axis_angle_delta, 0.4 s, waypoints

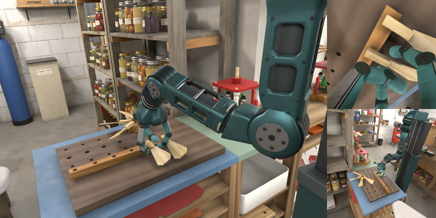R 392 154 851, 14 2 -99, -97 -18 -14, 35, tips 0 29 107, 21 12 153, -21 12 153. Base. Camera -216 317 1213, 88 -30 -36, -35 -94 -6

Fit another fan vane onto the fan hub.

position: 0.0 0.0 0.0; gripper: 0.8; index: -1.7 -1.0 -0.4; middle: 1.7 -1.0 -0.4
base: 0.0 0.0 0.0
